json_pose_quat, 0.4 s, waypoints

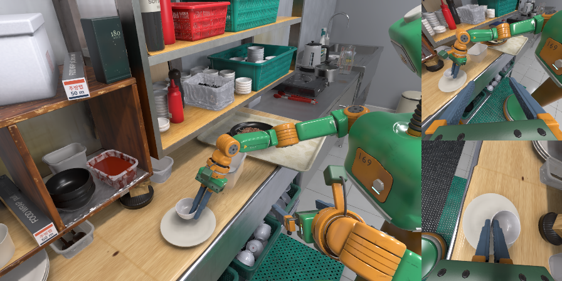R 553 -66 54, 48 22 -85, 73 -64 24, 6. L 344 128 237, -7 -84 -54, -100 6 4, 80. Camera 554 480 623, -9 -86 -51, -99 13 -4
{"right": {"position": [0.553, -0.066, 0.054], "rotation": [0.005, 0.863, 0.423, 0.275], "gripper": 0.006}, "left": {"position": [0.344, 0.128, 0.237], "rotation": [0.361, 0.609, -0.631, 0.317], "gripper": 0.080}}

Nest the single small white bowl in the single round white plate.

{"right": {"position": [0.553, -0.058, 0.049], "rotation": [0.002, 0.866, 0.416, 0.279], "gripper": 0.000}, "left": {"position": [0.344, 0.128, 0.236]}}
